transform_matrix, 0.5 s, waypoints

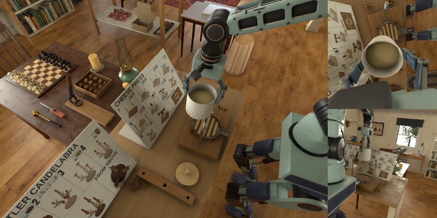R 456 29 291, 2 1 -100, -100 1 -2, 112. Base. Camera 392 502 833, 26 -53 -80, -92 -39 -3
matrix: -0.010 -1.000 0.018 0.456 -1.000 0.010 0.006 0.029 -0.006 -0.018 -1.000 0.291; gripper: 0.112
base: 0.000 0.000 0.000

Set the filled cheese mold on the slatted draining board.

matrix: -0.001 -1.000 0.011 0.416 -1.000 0.001 0.008 0.002 -0.008 -0.011 -1.000 0.191; gripper: 0.101
